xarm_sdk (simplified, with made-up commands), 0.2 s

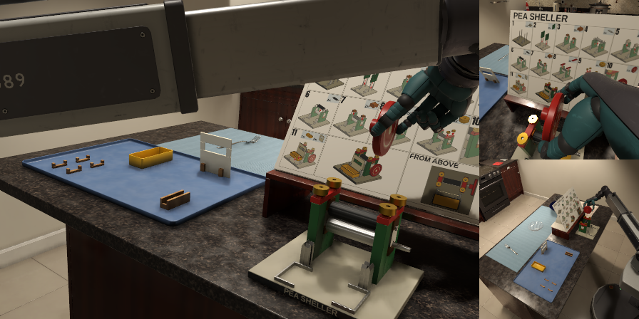R 696 -228 257, -16 57 -80, 98 20 -6, 76, tips 15 1 122, 24 94 122, 5 91 123, -8 28 70, -16 29 62. Base. Camera 88 -541 381, 67 69 -29, 73 -68 7
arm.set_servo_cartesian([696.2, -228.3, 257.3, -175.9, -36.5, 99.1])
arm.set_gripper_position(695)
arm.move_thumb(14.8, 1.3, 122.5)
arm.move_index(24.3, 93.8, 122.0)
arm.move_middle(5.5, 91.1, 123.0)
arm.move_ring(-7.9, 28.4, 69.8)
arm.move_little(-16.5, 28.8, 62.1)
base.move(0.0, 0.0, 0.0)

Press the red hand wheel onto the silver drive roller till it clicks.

arm.set_servo_cartesian([706.3, -275.4, 231.9, -177.5, -36.5, 99.9])
arm.set_gripper_position(559)
arm.move_thumb(17.0, 31.1, 119.5)
arm.move_index(22.5, 81.8, 123.2)
arm.move_middle(6.3, 79.7, 122.1)
arm.move_ring(-8.2, 28.3, 67.2)
arm.move_little(-15.4, 29.2, 64.3)
